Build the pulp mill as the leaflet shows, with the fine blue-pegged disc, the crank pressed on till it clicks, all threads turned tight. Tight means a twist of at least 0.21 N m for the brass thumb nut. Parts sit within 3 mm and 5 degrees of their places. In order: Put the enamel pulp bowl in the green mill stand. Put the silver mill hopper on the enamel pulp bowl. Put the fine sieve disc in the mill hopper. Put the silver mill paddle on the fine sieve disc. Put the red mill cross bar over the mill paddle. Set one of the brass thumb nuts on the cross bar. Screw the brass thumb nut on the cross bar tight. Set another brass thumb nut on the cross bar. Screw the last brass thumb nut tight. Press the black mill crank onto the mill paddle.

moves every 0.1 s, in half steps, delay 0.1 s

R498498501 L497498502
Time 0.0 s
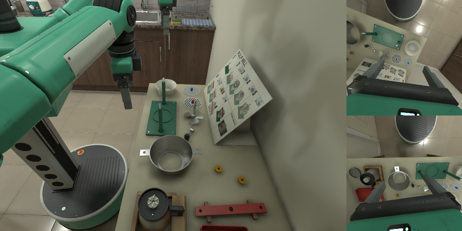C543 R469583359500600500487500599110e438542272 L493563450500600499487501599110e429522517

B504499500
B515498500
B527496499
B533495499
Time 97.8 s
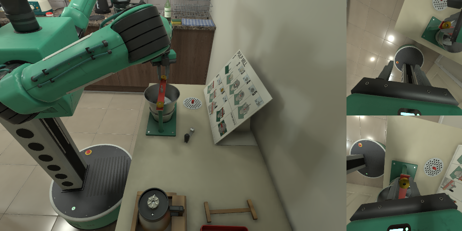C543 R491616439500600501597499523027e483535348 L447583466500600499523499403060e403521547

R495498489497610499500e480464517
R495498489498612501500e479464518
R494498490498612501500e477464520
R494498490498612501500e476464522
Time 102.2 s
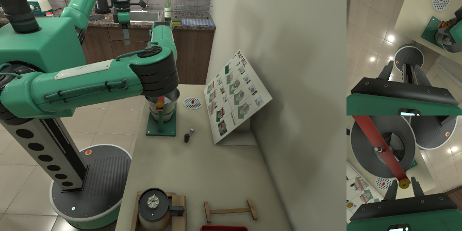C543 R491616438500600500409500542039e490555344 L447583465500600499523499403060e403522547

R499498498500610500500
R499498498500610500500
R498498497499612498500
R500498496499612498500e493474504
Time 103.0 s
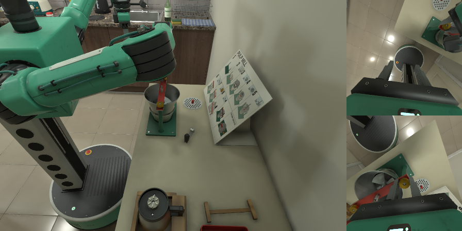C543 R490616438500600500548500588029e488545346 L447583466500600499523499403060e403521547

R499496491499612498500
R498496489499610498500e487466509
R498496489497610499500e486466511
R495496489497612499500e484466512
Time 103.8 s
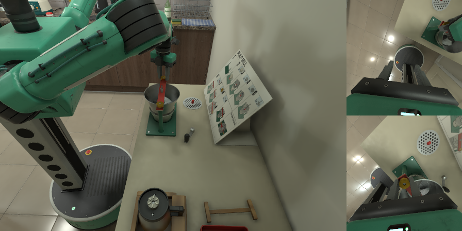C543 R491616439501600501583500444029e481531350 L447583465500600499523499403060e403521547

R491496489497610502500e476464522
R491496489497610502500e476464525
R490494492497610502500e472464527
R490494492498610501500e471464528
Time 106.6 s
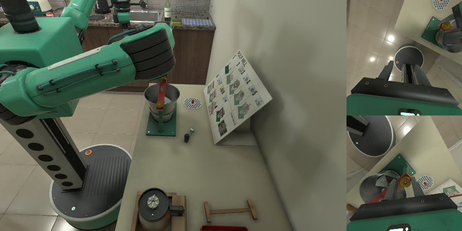C543 R491616437500600500544500590039e487544346 L447583465500600499523499403060e403522547

R497498499500390500500e508526502
R497498499500388500500
R499498498500390500500
R498500497500390500500e506524498
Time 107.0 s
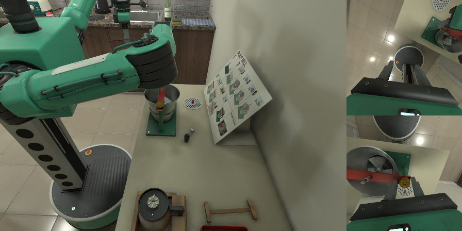C543 R490616438500600500463500593039e489550345 L447583465500600499523499403060e403522547

R498500497500390500500
R498498497500396500500
R499498498500436500500
R499498498500478500500
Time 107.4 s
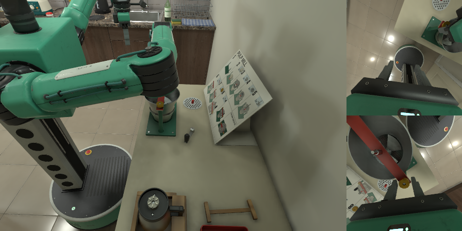C543 R491616437500600500409500542039e490555344 L447583465500600499523499403060e403522547

R496498498500496500500
hold
R499498498500508500461
R499498498500546500500e498488504
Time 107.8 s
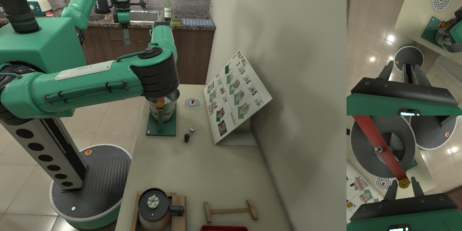C543 R490616438500600500408500538039e490555344 L447583465500600499523499403060e403522547

R499498498500588500500
R496498498500608500500
R498498497499612498500
R498498497499610498500e493476504
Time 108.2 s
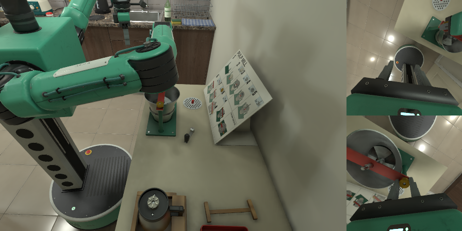C543 R491616438500600500449500586027e489552345 L447583465500600499523499403060e403521547

R500498496500610500500
R500498496500612500500e492472505
R498498494499612498500
R498498494499610498500
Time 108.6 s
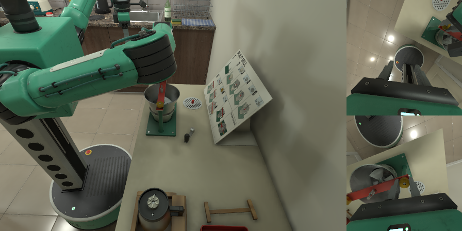C543 R490616438500600500529500596027e488547346 L447583465500600499523499403060e403521547

R497498492499610498500
R499498491499610498500e488470508
R497496492497612499500e486466511
R496496490497612499500e486468511
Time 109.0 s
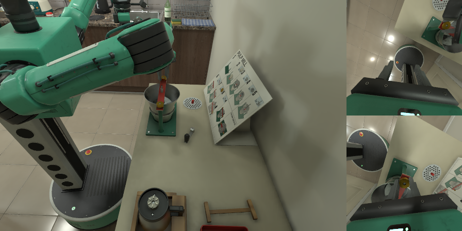C543 R491616439500600501590500543027e486541347 L447583465500600499523499403060e403521547

R496496490497610499500e485466510
R495496489498610501500e484466512
R494496490498612501500e483466514
R494496490497612499500e480466517
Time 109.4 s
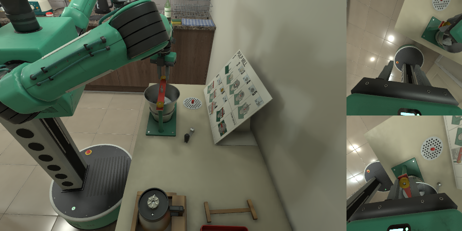C543 R491616439500600501593500462027e483534349 L447583465500600499523499403060e403521547

R494496490498610501500e479464518
R492496491498610501500
R492496491498610501500
R490496492498610501500
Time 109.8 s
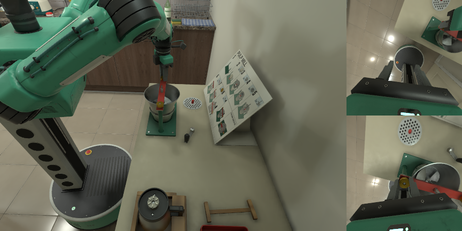C543 R491616438501600501534501406027e478525352 L447583465500600499523499403060e403521547

R490496492498610501500
R491496494498610501500e468462532
R491496494499610503500e465462534
R490494495499610503500
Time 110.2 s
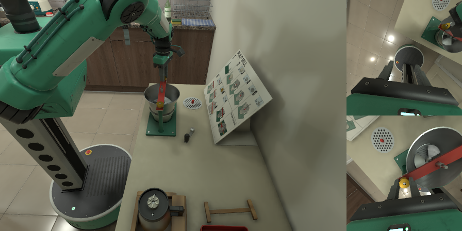C543 R491616438501600500453501411027e471517357 L447583465500600499523499403060e403521547

R491494496498596501512
R491494496498518501500
R493494497498436501500
R500500496499396503500
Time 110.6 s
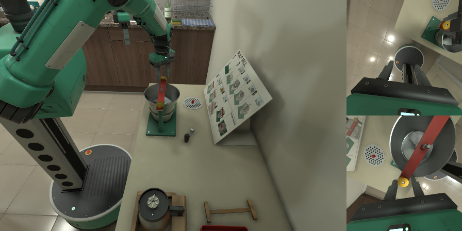C543 R490616438501600500425500434039e465511362 L447583465500600499523499403060e403521547

R501502497501388502500
R501500497500390500500
R497498499500390500500
R496498500500390500500
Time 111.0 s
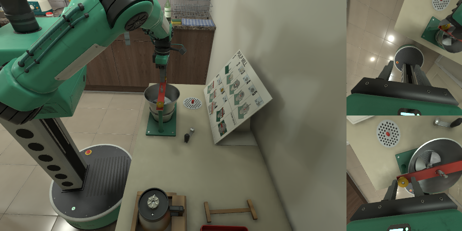C543 R491616437500600500498500400039e474520355 L447583465500600499523499403060e403522547

R498498497500390500500e526538481
R498498497500388500500
R499498498501390502500
R499500498501390502500e522540486
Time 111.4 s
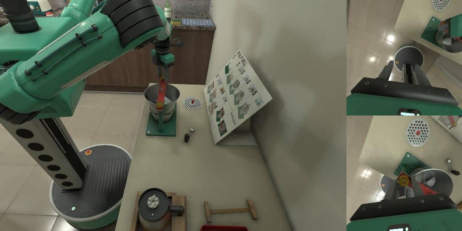C543 R490616437500600499573499431039e480528351 L447583465500600499523499403060e403521547

R499500498500390500500
R496498498500390500500
R496498498501390502500
R498500497501388502500e513532491
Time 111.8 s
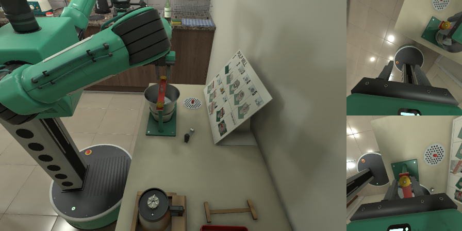C543 R490616438500600499600500507039e484536348 L447583465500600499523499403060e403521547

R501500497500390500500
R499498498500390500500
R497498499500390500500
R496498498501390502500e510528496
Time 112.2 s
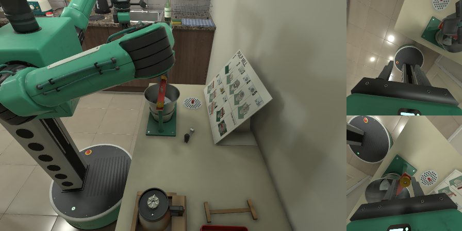C543 R491616438500600499562500579039e487543346 L447583465500600499523499403060e403522547

R498498497501390502500
R499498498500390500500
R499500498500390500500e507524500
R499498498500388500500
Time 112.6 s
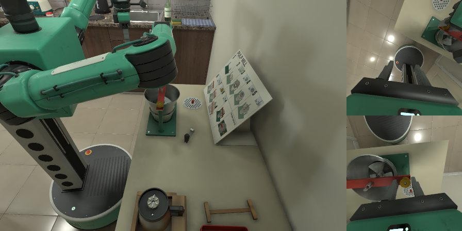C543 R491616438500600500484500599039e489549345 L447583465500600499523499403060e403522547

R498498497500388500500
R496500498500390500500
R498500497500398500500e504518500
R499498498500436500500
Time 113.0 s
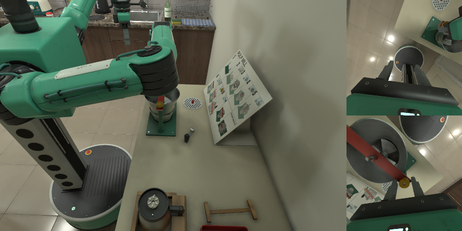C543 R490616438500600500416501555039e490554345 L447583465500600499523499403060e403522547

R499496498500476500500
hold
hold
R498500497500546500461
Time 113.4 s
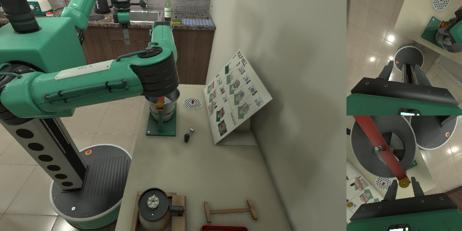C543 R491616438500600500407501538039e490555345 L447583465500600499523499403060e403522547

R498500497500592500500
R497498499500608500500e495480503
R498498497500610500500
R498498497500610500500
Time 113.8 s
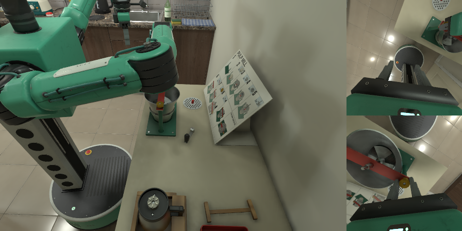C543 R490616438500600500448500585029e489553345 L447583465500600499523499403060e403522547

R500498496499610498500
R500498496499610498500e492472505
R500498496499610498500
R500496493499610498500
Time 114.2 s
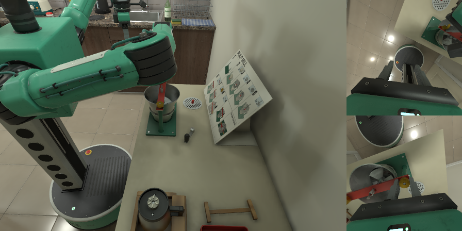C543 R490616438500600500528500596029e488548346 L447583465500600499523499403060e403521547

R500496493499610498500
R499496491499610498500e488468508
R498496489499610498500e487466509
R498496489497610499500e487468509
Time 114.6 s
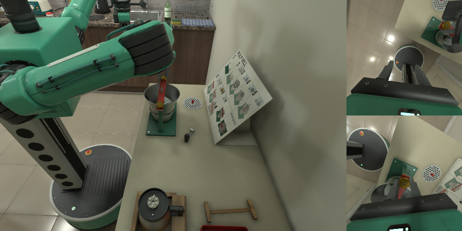C543 R491616439500600501589500545029e486542347 L447583466500600499523499403060e403521547

R496496490497610499500e486468511
R495496489497610499500e484466512
R495496489497610499500e484466515
R492496488498610501500e482466516
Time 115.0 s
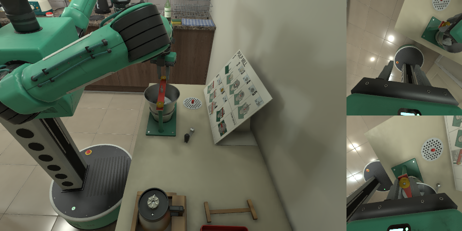C543 R491616439501600501594500465029e483535348 L447583465500600499523499403060e403521547

R492496488498608501500
R491496489497594502500
R491496489497582502500
R490496492497576502500
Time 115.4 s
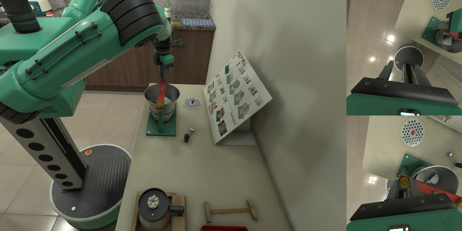C543 R492616438501600501544500410029e479528351 L447583465500600499523499403060e403521547

R490496492497576502500
R490496492499576503500e480472520
R491494494498572501500e480472520
R494494494498554501500e486484516
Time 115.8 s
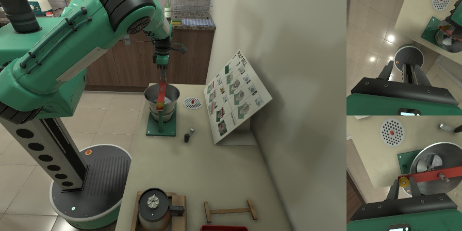C543 R491616438501600501490501401029e475522354 L447583465500600499523499403060e403521547

R498494494498536501500
R500496493500526500500
R500496493500526500500
R499496491497526499500
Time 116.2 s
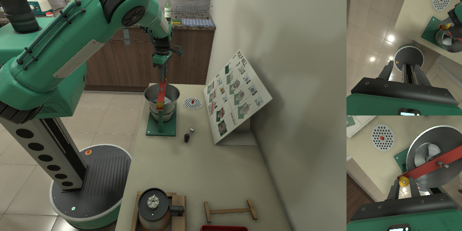C543 R490616438500600501463501407027e472519356 L447583465500600499523499403060e403521547

R499496491497526499500
R498498497500492500500
hold
hold
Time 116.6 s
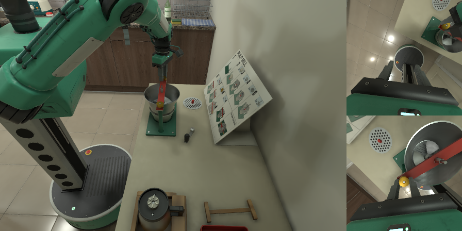C543 R490616438500600500459500409027e472518357 L447583465500600499523499403060e403521547

hold
R498498497500496500500
R498498497500496500518
hold
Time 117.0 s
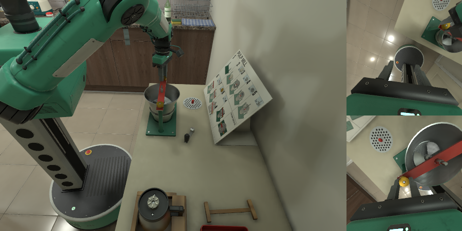C543 R490616438500600501459500409027e472518357 L447583465500600499523499403060e403522547

hold
hold
R499492498
R499478498
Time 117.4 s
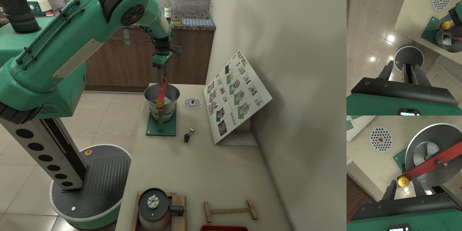C543 R490616438500600500461500408045e472518357 L447583465500600499523499403060e403522547

R502458492
R510440482
R527450461
R549484431500502500500
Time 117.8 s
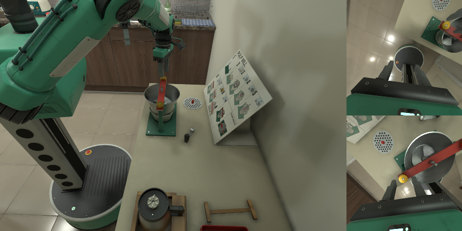C543 R492606436500600501461501408045e471515353 L447583465500600499523499403060e403522547

R563512412
R568522406500502500500
R567524408500502500500
R565528409500504500500
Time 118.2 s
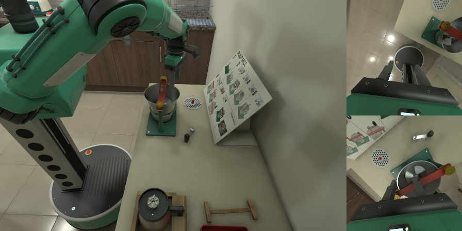C543 R506609418500600501459500409045e473518339 L447583465500600499523499403060e403522547

R563536412e523548436
R560548416499502498500e527560438
R554566425499502498500e530574443
R544582439499504498500e529574460
